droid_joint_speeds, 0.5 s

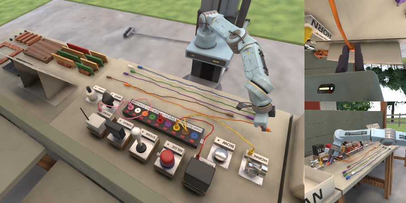R joints -43 75 -54 29 -81 -84 128, 693 478 84, 15 45 -88, -99 0 -16, 15. Torso joints 448. Camera 1246 317 768, -51 -38 -77, -51 86 -9

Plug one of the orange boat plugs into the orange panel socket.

[-0.11, -0.26, -0.30, 0.41, -0.32, -0.17, -0.67, 1.00, 0.000]
